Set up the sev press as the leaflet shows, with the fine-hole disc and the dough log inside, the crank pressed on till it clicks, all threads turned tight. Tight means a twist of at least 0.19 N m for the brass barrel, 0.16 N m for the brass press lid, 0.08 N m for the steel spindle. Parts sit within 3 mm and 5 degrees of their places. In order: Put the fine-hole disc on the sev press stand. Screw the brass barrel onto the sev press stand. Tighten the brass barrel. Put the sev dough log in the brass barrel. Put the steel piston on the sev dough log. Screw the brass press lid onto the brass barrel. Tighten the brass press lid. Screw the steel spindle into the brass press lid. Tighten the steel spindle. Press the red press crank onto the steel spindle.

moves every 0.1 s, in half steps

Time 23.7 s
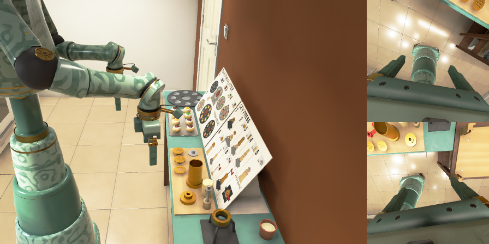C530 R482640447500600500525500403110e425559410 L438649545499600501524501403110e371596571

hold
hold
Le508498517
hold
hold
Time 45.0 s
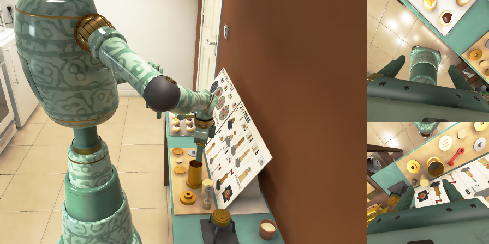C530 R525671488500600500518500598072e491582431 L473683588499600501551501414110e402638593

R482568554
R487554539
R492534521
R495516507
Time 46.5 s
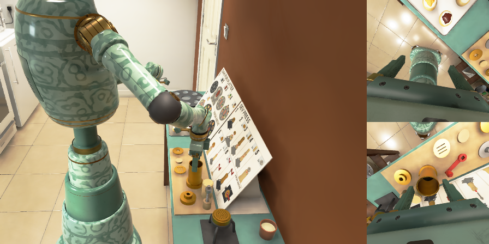C530 R523690495500600500518500598072e493597440 L473683588499600501551501414110e402638593

R499540501
R500528500
R499516499
R499508501
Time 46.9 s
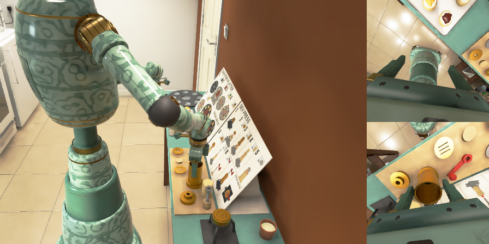C530 R523696495500600500519500598072e492600442 L473683588499600501551501414110e402638593

R499502501
hold
R500498500500500500474
hold
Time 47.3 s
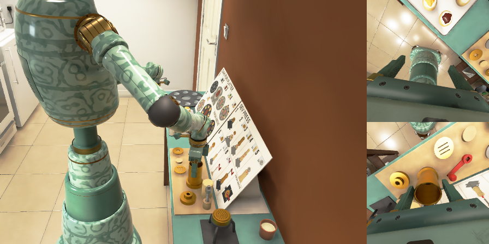C530 R523696495500600500519500598057e492601442 L473683588499600501551501414110e402638593

hold
hold
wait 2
R500486500
R500470500
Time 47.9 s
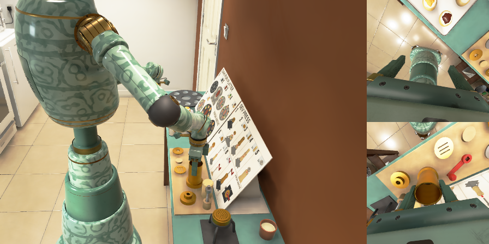C530 R523694495500600500518500598056e492600442 L473683588499600501551501414110e402638593

R500446500500498500500
R500422497500496500500
R505404487500494500500
R510398469500490500500
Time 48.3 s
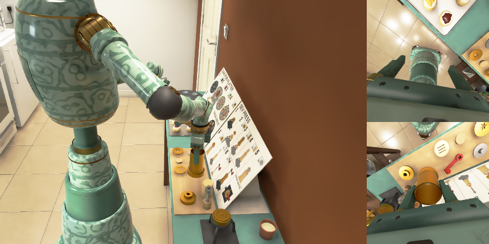C530 R523677493500600500515500599056e493591437 L473683588499600501551501414110e402638593

R518410443500488500500
R526430419500488500500
R531450404500488500500
R535464395500486500500
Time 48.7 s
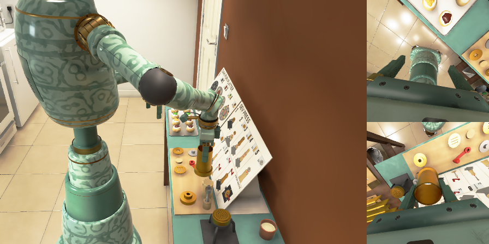C530 R529664474500600501505499600056e489575427 L473683588499600501551501414110e402638593

R535476393500486500500
R533486394499488499500
R533492391496488498500
R533498394497488500500
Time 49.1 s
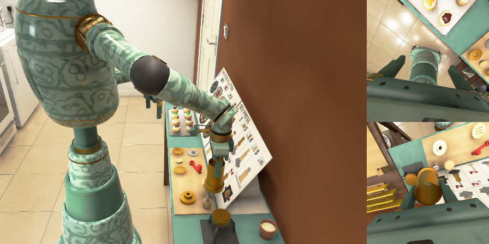C530 R537662451500600500495500600056e485566423 L473683588499600501551501414110e402638593

R530502402499490499500
R527506416499492499500
R517506444
R509506468
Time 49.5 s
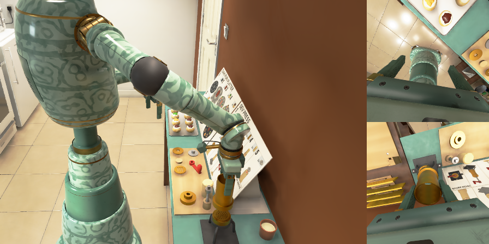C530 R542664435500600500491500600056e485566423 L473683588499600501551501414110e402638593

R503502486499498499500
hold
hold
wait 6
R497494500
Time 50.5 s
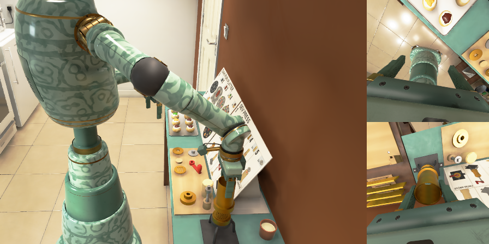C530 R543665434500600500490500599056e485567423 L473683588499600501551501414110e402638593

hold
hold
hold
R499504501
R499516501
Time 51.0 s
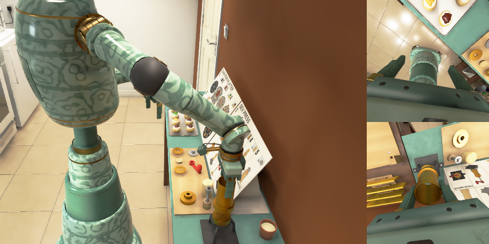C530 R542665434500600500490500599056e485567423 L473683588499600501551501414110e402638593

R497532500
R494544500
R496540501
R497528500
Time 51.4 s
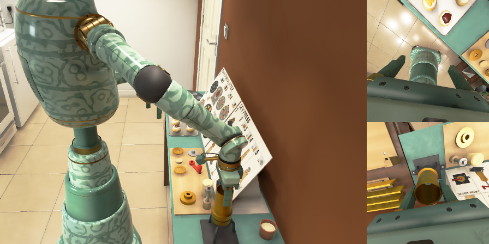C530 R542674434500600500490500599056e486573425 L473683588499600501551501414110e402638593

R499518501
R499512501
hold
R496502501
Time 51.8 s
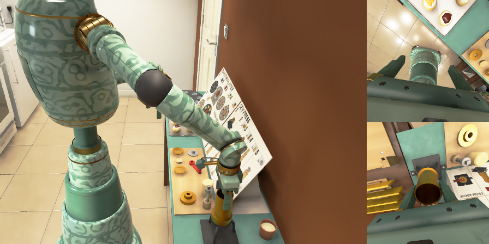C530 R542677434501600500490500599056e487575426 L473683588499600501551501414110e402638593

hold
hold
R496502501501546501500
R496502501501592501500
R496502501500606500500
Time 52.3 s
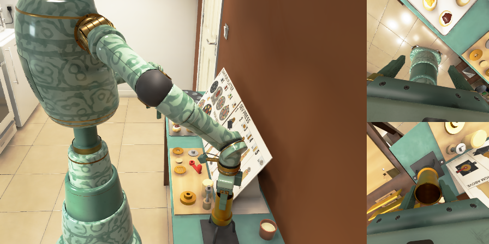C530 R542677434500600500534500594056e487576426 L473683588499600501551501414110e402638593

R496502501500608500500
R496502501500608500500
R496502501500608500500
R496502501500608500500
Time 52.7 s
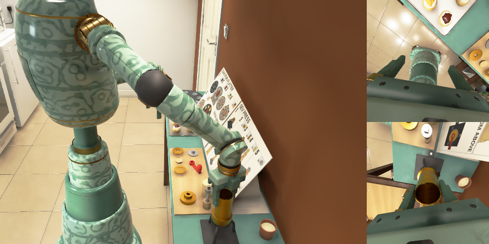C530 R542678434500600500592500539056e487576426 L473683588499600501551501414110e402638593

R496502501500610500500
R494502500500608500500
R494502500500608500500
R494502500501610499500
